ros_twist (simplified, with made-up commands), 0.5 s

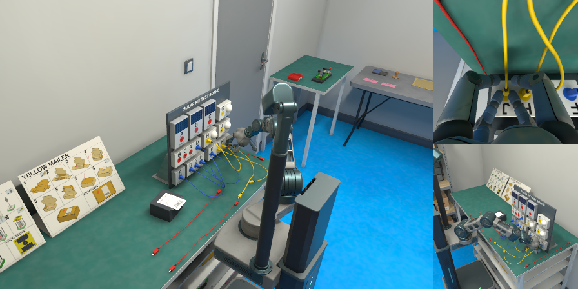R 535 -491 71, 68 1 -73, 51 71 48, 29, tips 0 -29 157, 28 0 158, 0 19 160, -19 0 159. Base. Camera -444 1044 1214, 49 -69 -53, -80 -60 4

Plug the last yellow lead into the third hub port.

twist: {linear: {x: 0.000, y: 0.000, z: 0.000}, angular: {x: 0.00, y: 0.00, z: 0.00}}
gripper: {position: 0.035}
thumb: {thumb_x: 0.000, thumb_y: 0.000, thumb_z: 0.000}
index: {index_x: 0.000, index_y: 0.000, index_z: 0.000}
middle: {middle_x: 0.000, middle_y: 0.008, middle_z: 0.003}
ring: {ring_x: -0.012, ring_y: 0.000, ring_z: 0.004}
cmd_vel: {linear: {x: 0.000, y: 0.000}, angular: {z: 0.002}}
